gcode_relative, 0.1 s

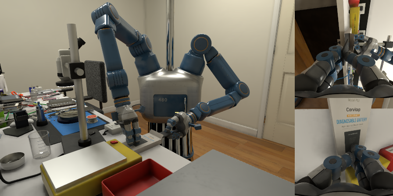R 563 -151 784, 30 24 -93, 73 57 38, 0, tips 0 11 105, 11 25 123, -16 24 124. L 460 -8 761, 70 -69 -17, 12 -12 99, 0, tips 0 11 115, 15 -10 120, -15 -10 120. Camera 1192 -20 1096, -96 -10 -25, -10 100 -2

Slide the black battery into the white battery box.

T2 G91 G1 X0.4 Y-0.9 Z-0.3 A0.0 B0.0 C0.0 S0.4
